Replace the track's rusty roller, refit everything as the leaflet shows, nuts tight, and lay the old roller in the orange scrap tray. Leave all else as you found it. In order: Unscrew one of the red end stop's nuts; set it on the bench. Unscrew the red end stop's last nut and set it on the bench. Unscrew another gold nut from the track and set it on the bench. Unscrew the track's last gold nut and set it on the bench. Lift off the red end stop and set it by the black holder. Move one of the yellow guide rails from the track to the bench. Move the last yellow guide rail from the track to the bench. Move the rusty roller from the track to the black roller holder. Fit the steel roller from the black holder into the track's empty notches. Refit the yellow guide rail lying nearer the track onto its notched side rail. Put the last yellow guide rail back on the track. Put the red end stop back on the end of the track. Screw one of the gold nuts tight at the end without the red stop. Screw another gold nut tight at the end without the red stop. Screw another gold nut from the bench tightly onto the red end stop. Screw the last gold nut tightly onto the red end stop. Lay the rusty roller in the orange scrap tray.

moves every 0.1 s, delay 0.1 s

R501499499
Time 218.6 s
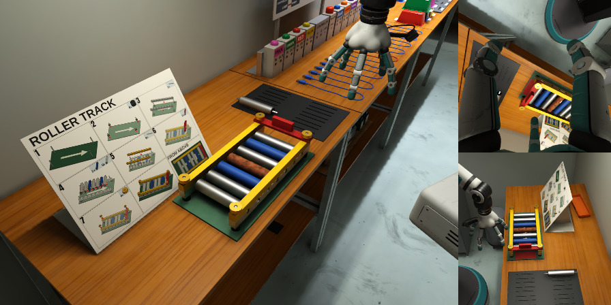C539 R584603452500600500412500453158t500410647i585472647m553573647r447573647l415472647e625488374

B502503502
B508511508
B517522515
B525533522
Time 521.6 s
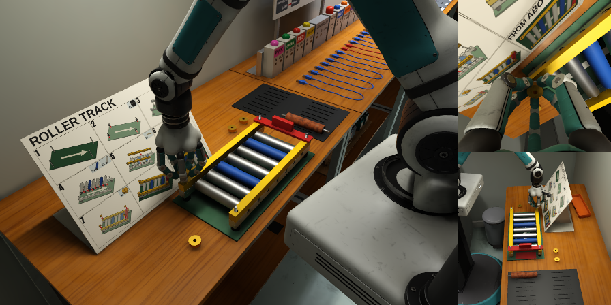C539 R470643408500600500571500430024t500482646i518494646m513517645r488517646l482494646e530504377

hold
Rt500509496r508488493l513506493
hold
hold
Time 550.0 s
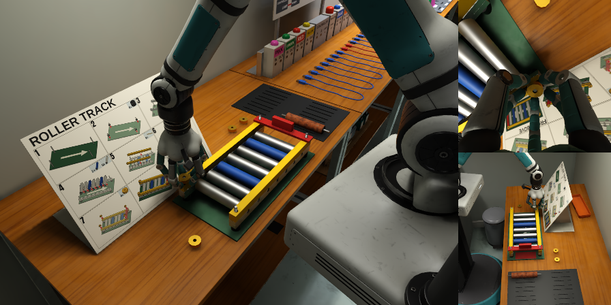C539 R471647408500600500409500542035t500475646i525492646m515521647r485521647l476492647e528505378

R502499500500446500500
R502499500500446500500
R501499500500446500500
R501499500500446500500
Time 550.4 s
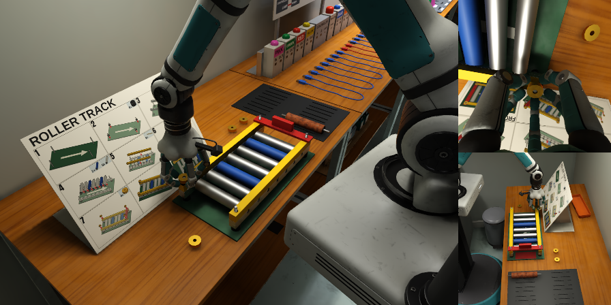C539 R471647408500600500407500464035t500475646i525492646m515521647r485521647l476492647e528505378

R501499500500446500500
R502499500500446500500
R502499500500446500500
R501499500500446500500
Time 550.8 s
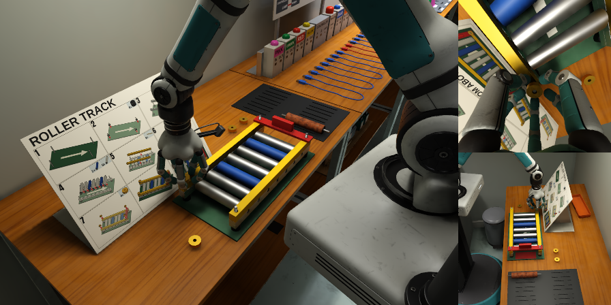C539 R471647408500600500461500408035t500475646i525492646m515521647r485521647l476492647e528505378

R501499500499446500500
R501499500499446500500l501500500
R502499500500446501500t500504500i497501500m498497500r502497500l504501500
R502499499500446501500t500505500i496501500m497496500r503496500l505502500
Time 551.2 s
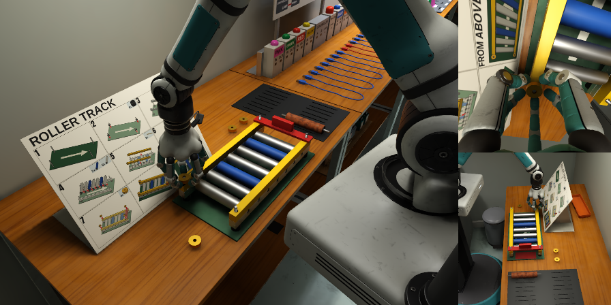C539 R471647408500600500539500408035t500475646i524492646m515520647r485520647l477492647e528505378

R502499499500456500500t500505500m497496500l505502500
R501499500500477500500t500505500i496501500m497496500r503496500l500501499
Rt500499500i496502500m497496500r500499500
Rt500499499i496502500m497496499
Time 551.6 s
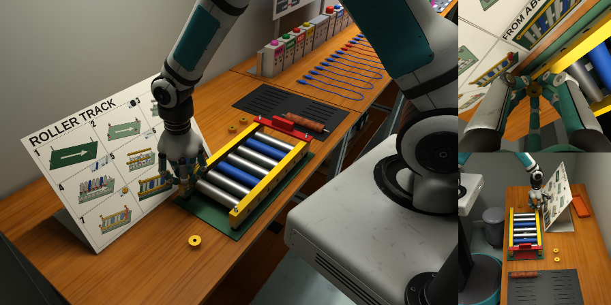C539 R471647408500600500572500431026t500479647i520493647m512516647r487518647l478493647e528505378

Rt500499499i495502500m500499499r500500499
R501499500500510500500t500507498i495502498m497495497r505494497l506502498
R501499500500531500500t500511496i489504493m492490493r509488493l512504494
R501499499500548500500t500513495i486505491m490487492r511485492l515504493
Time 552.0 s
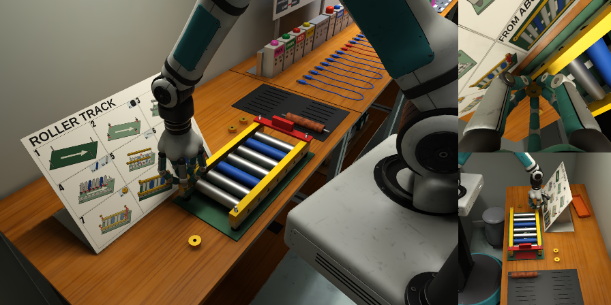C539 R471647408500600500557500418024t500480646i518493647m511515646r488518647l479494646e528505378

R501499499500554500500t500512494i485506490m489486490r510484490l515504492
R501498500500554500500t500513493i484507490m488485489r511483489l517504491
R501498500501554500500t500515492i482508489m487483488r512481487l519505490
R501498500501554500500
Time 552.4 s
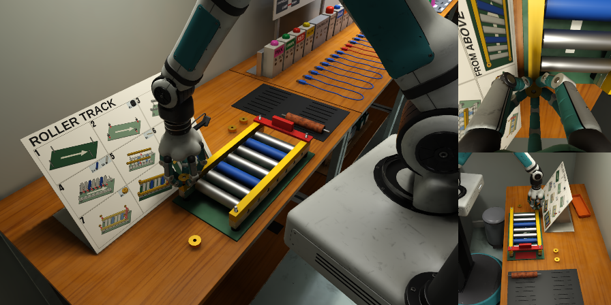C539 R471647408500600500481500402023t500481646i517493646m511514646r488517647l480494646e528505378

R501498501500554500500
R501498501500555500500m487483487l519505489
R501498501500555500500
R502498501500554500500
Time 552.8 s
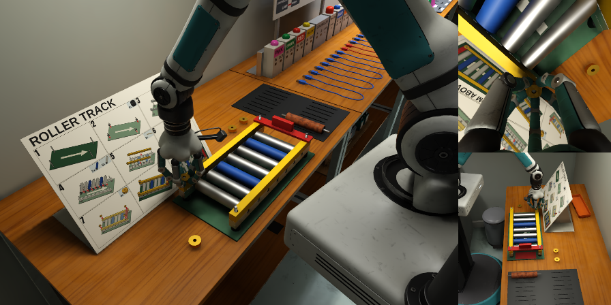C539 R471648408500600500416500446023t500481646i517493646m511514646r489517647l480495646e528505378

R502498501500554500500
R502498501500554500500i483509489r511480487l519504490
R502498501500554500500
R503498501500555500500
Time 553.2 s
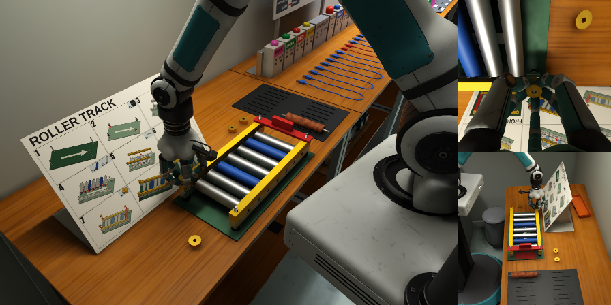C539 R470648408500600500405500532023t500481646i518494646m511514646r489517647l480495646e528505378

R503498501500555500500
R503498501500554500500
R503498501500554500500
R503498501500554500500
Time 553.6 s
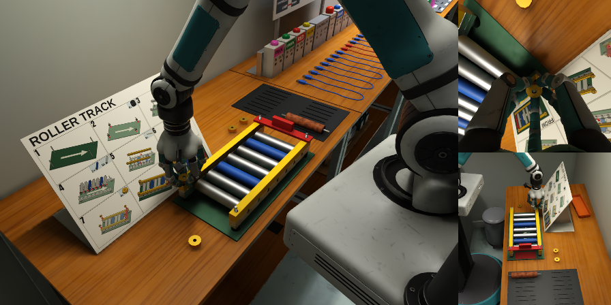C539 R470648408500600500458500591023t500481646i518493646m511514646r489517647l480495646e528505378

R503498501500555500500
R504498500500555500500
R503498500500554500500i483511489r511480487l519502490
R503498500500554500500
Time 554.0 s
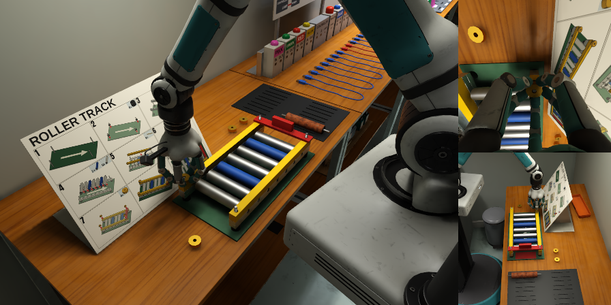C539 R471648408500600500526500597023t500481646i518492646m513513646r490517646l481496646e528505378

R503498500500547500500m483486487r508479488l518499490
R502498500500526500500t501515491i482513488m481486487
R502498500500509500500t501516491m479488487r506480489l518496491
hold
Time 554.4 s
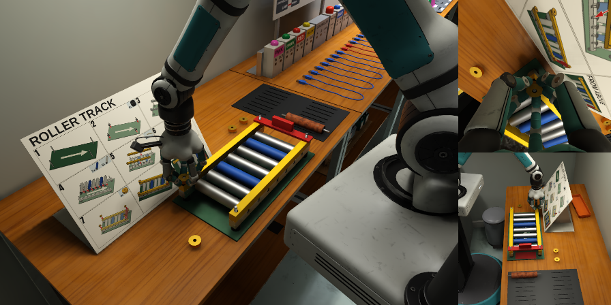C539 R471648408500600500564500577022t500480646i519493646m515511646r492517646l481497645e528505378

Rt501516491m479489487r505480488l519494490
Rt501510495i489507494m487493493r504488494l512497495
Rt500502499i498501499m498499499r501498499l502500499
Rt500499500i500499500m500501500r500501500l499500500
Ri501500500m500501500
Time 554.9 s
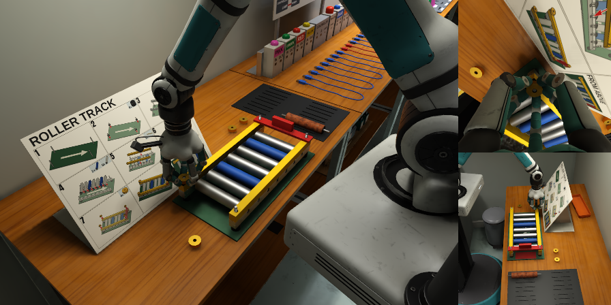C539 R471647408500600500564500577025t500479647i520492647m517512646r492518646l480498646e528505378

Rt500499500r499500500l499499500
Ri500500499m500501499r499500499
Rt500496499i503499499m501503499r497503499l496498499
Rt500492499i507498499m503510499r494506500l493496500
Ri507498500m502510501r493505501l493495501
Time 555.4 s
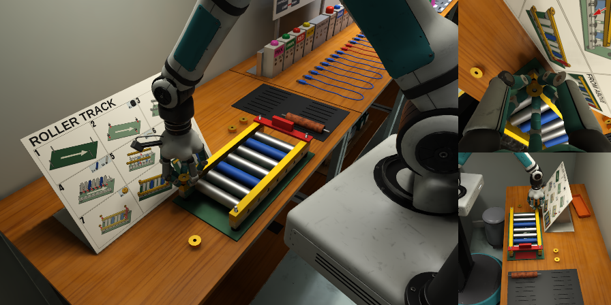C539 R471647408500600500564500577032t500474646i523492646m517515646r489520645l476496645e528505378

Rt500496500i505499500m500508501l496496501
hold
Rt500501500i500501500
hold
Rr499500500
R501496500500498500500
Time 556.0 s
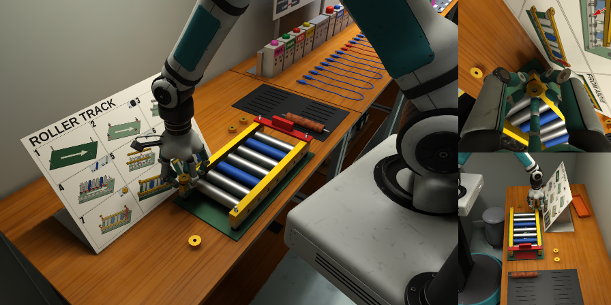C539 R471647408500600500564500576042t500471646i528491646m517523646r484523646l472492646e528505378

R501491500500494500500
R502485496500485500500l500499500
R505481487500471500500
R507481478500458500500
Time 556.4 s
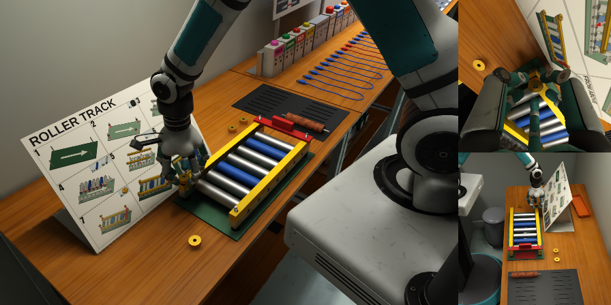C539 R471642406500600500545500590042t500471646i527491646m517523646r483523647l472491646e531502375

R509490467500449500500
R509499460500444500500
R510503457500443500500
R511503457499443499500
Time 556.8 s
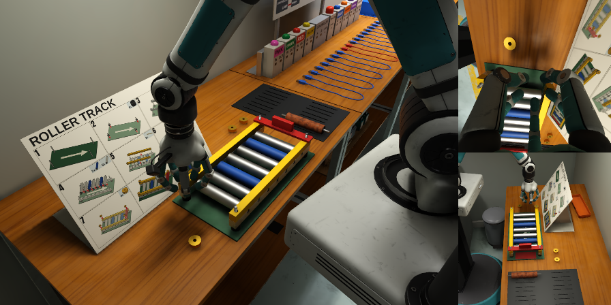C539 R475640390500600501467499594042t500471646i527491646m517523646r483523647l472491646e535498368

R511504457499442499500
R510509461499446500500
R508521472499456500500
R505530483500468500500
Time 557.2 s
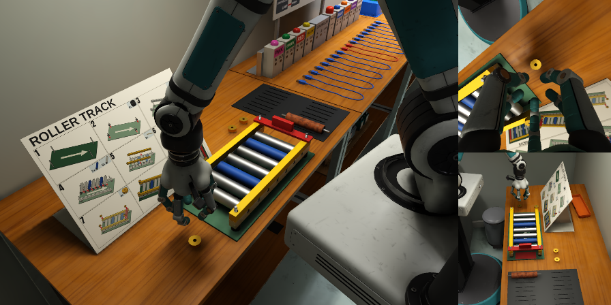C539 R479645374500600500410500545042t500471646i527491646m517523646r483523647l472491646e533498362

R502533493500479500500
R501530498499487501500
R502523500499492501500
R502514500500495500500
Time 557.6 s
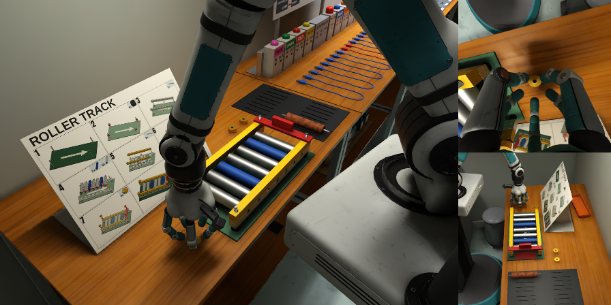C539 R479658372500600500403500522042t500471646i527491646m517523646r483523647l472491646e524504363

hold
R501500500
hold
hold
hold
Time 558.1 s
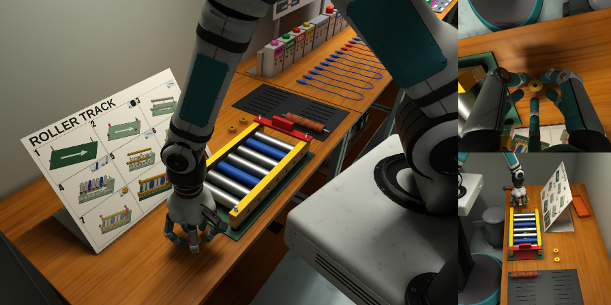C539 R479660372500600500402500521042t500471646i527491646m517523646r483523647l472491646e522505363

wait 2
R501504500
R500508500
R500510499
R501509499
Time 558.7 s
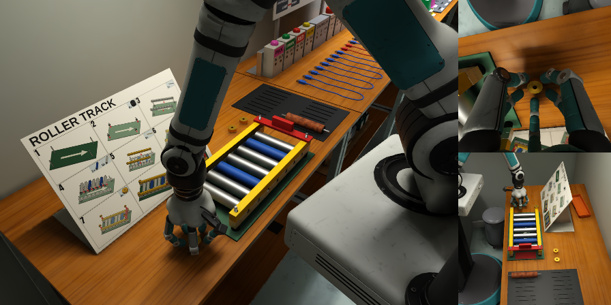C539 R479664372501600500402501521042t500471646i527491646m517523646r483523647l472491646e520508364

R502505500
hold
hold
Rt500501500i499500500m499499500r501499500
Rt500504500i496501500m497497500r503496500l504501500
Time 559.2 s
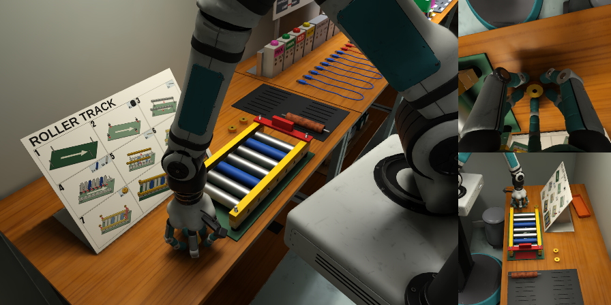C539 R479664372500600500402500521042t500471646i527491646m517523646r483523647l472491646e519509364

hold
Rt500504500i496501500m497496500r503496500
Rt500504500i496501500m497496500r503496500l504501500
Rt500504500i496501500m497496500r503496500l504501500
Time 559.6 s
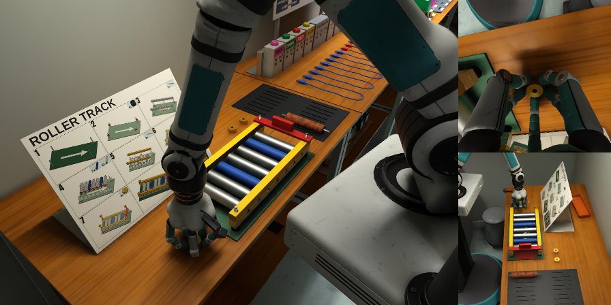C539 R479664372500600500402500521032t500476646i523492646m514519647r486519647l476492646e519509364

Rt500504500i496502500m497496500r503496500l504501500
Rt500504500i495502500m497496500r503496500l504502500
Rt500504501i499500500m500499500r501500500l504502501
Rt500501499i497501498m498497498r503497498l502501499
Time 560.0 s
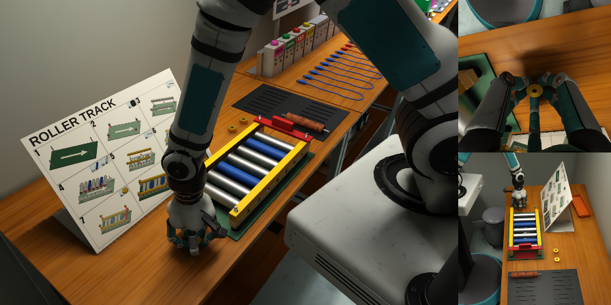C539 R479664372500600500402500521025t500479647i521493647m512517648r488516648l479493647e519508364

Rt500505497i491503495m494492495r506492495l508502496
Rt500509494i485505492m490487491r509486491l513504492
R501498500t500510494i485505492m490487491r510486491l514504492
R501492500
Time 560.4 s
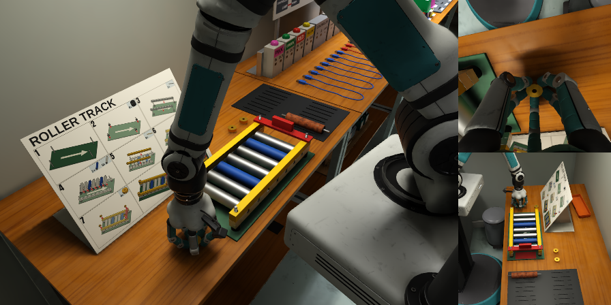C539 R479664372501600500402500521023t500480646i519494646m511515646r488515646l481494646e519508364

R501486500m491488492r510488492
R502483500
R502483500
R501489500
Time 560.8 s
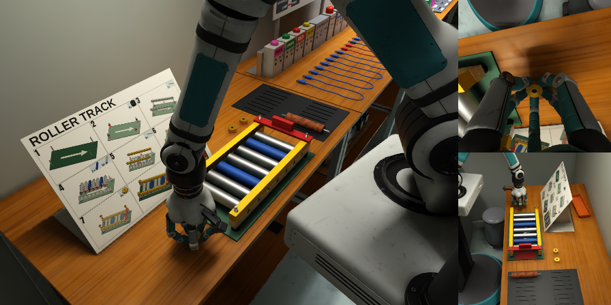C539 R479658372500600500402500521023t500480646i519494646m511515646r488515646l481494646e524504363

hold
hold
R501494500500498500500
R501487500500494500500
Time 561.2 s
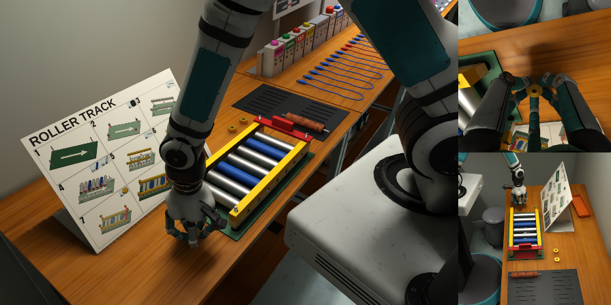C539 R479657372501600500402501519023t500480646i519494646m511515646r489515646l481494646e525504363

R502476500500487501500
R504468500500480500500
R509469503500468500500i485503492m491489493r510489492l514503492
R514476505500457500500
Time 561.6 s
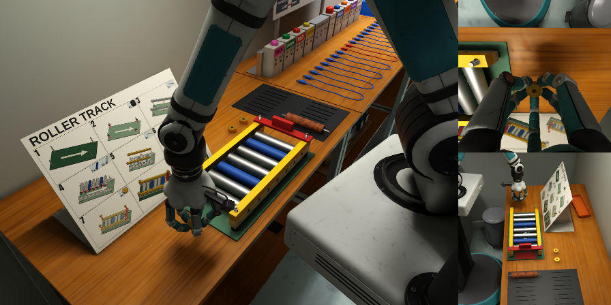C539 R480645373500600500401500489023t500480646i519494646m511515646r489515646l481494646e534497361

R518485507500452500500
R519491508500451500500
R520495508500452500500
R520496507500452500500
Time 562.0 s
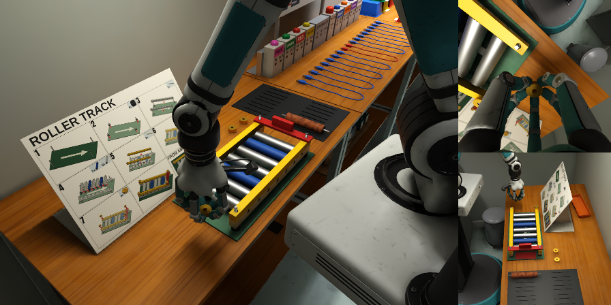C539 R488641376500600500432500427023t500480646i519494646m512515646r489515646l481494646e542493362

R520496508500452500500
R521496508501452499500
R521496508501452500500
R520497507500451500500
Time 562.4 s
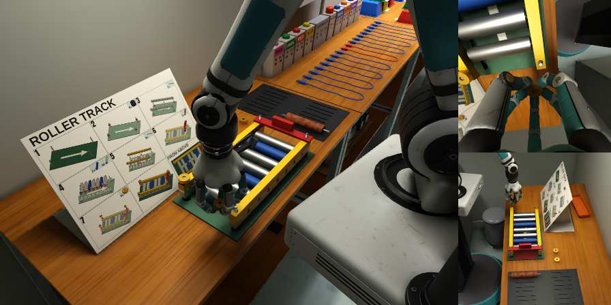C539 R496640379500600500497500400023t500480646i519494646m512515646r489515646l481494646e547491362

R519499507500451500500
R516502506500451500500m490490493l514502493
R513505505500454500500
R509506503501465500500
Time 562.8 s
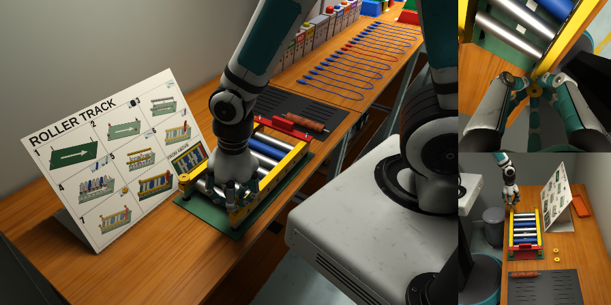C539 R502641382500600500563500422023t500480646i519494646m511515646r489515646l481493646e550490363

R505506502501477500500
R502503501500489500500
hold
R501499500
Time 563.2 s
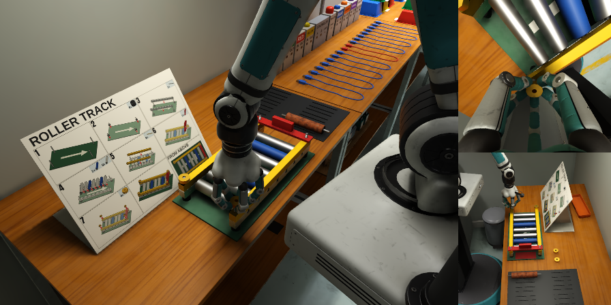C539 R503643383500600500578500437023t500480646i519494646m511515646r489515646l481493646e548490364

hold
R501499500500500500500
R500500500500499500500
R500501501500498500500
R500501501500500500500r511490492
hold
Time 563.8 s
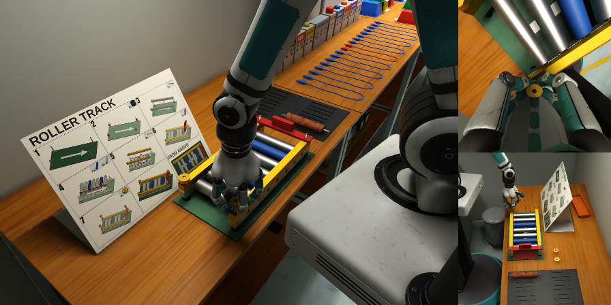C539 R503643383500600500579500438023t500480646i519494646m511515646r489515646l481493646e548491364

hold
hold
hold
R502502500
R502505500
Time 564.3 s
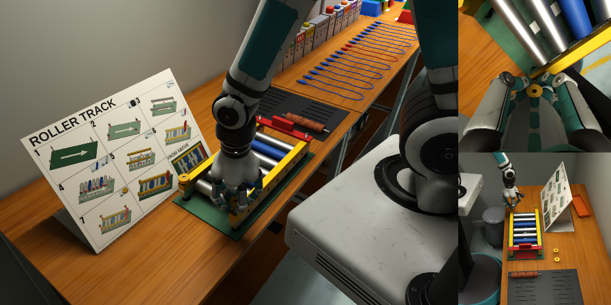C539 R503644383500600500578500437023t500480646i519494646m511515646r489515646l481493646e547491364

R502506500
R501506500
hold
hold
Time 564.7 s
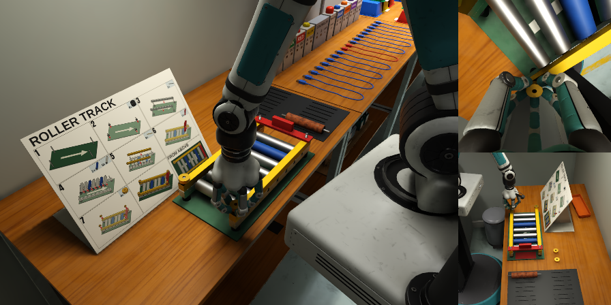C539 R503646383500600500578500437023t500480646i519494646m511515646r489515646l481493646e545492366

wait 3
Ri485503492m491489493l515502492
hold
hold
R502499500500523500500
R502499500500545500500
R502499500500553500500
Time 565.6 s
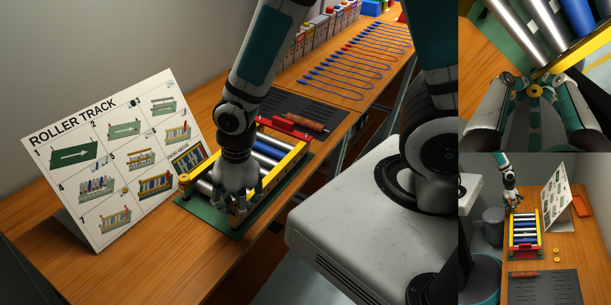C539 R503646383500600500554500416023t500480646i519493646m512515646r489515646l481493646e545492366

R502499501500554500500
R502499501500554500500m490490493r509489493
R502499500500554500500
R502499500500554500500
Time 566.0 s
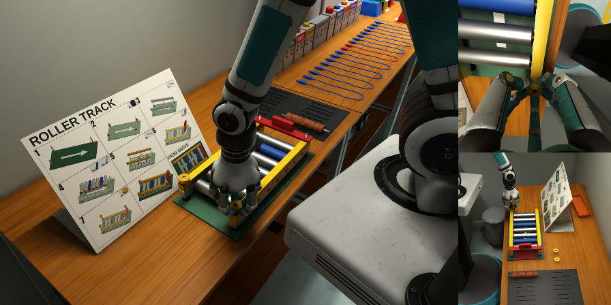C539 R503646383500600500488500401023t500480646i519493646m512515646r489515646l481493646e545492366

R502499500500554500500
R503499500500554500500
R503499500500554500500
R503499500500554500500
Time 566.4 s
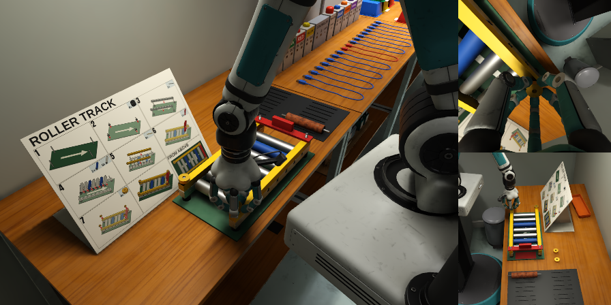C539 R503647383500600500420500440023t500480645i519494646m512515646r489515646l481493646e545492366

R503499500500554500500
R503499500500554500500
R503499500500554500500
R503499499500554500500
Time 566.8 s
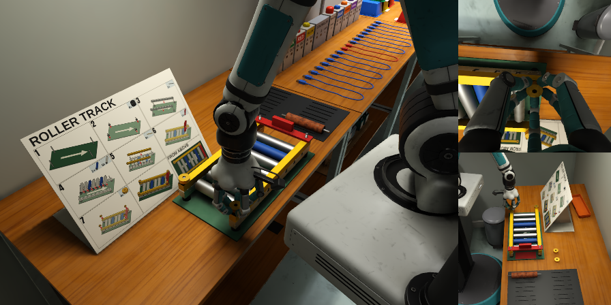C539 R503647383499600500401499516023t500480645i519494646m512515646r489515646l481493646e545492366

R503499499499554500500
R503499499499554500500
R503499499500554499500
R503499499500554499500
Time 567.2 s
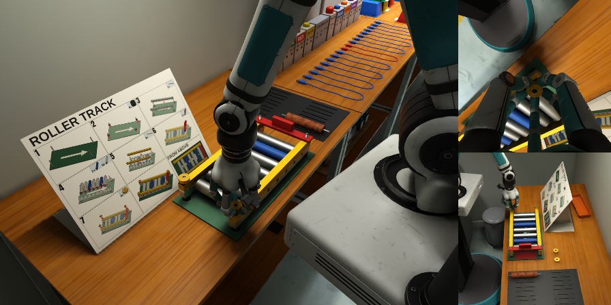C539 R503647383500600500442500582023t500480645i519494646m512515646r489515646l481493646e545492366

R503499499500554500500
R503499499500554500500
R503499498500554500500
R503499498500554500500
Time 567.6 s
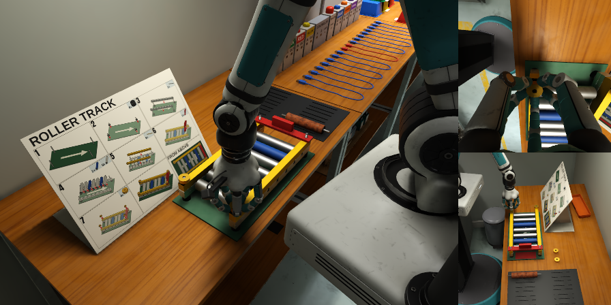C539 R503647383500600500519500598023t500480645i519494646m512515646r489515646l481493646e544492366

R502499499500554500500
R502499499500554500500
R502499499500554500500t500509496i486503493l514501492
R502499499500554500500t500504498i493502497m495495497r504495497l507500497
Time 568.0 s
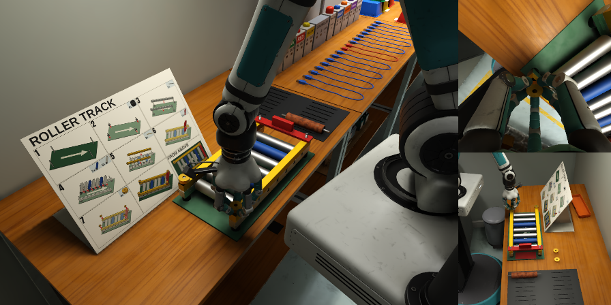C539 R503647383500600500583500555023t500480645i519494646m512515646r489515646l481493646e544492366

R502499499500554501500t500500499i500501500m500500501r500501500l500501500
R502499499500544501500t500499500i501500500m500501500l499500500
R502499499500523500500m500501500r500501500
Ri500500499m500501499r499501499l499499499
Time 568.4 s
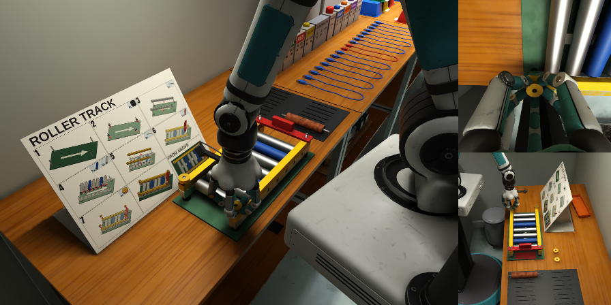C539 R503647383500600500599500488026t500478646i522493647m513516647r489516647l479493646e545492365

R501499500500501500500t500499499i501500499m500502499
Rt500498499i502499499m501503499r498502500l497499500
Rt500497499i502499499
R501499500500490500500t500498500i502500500l499500500
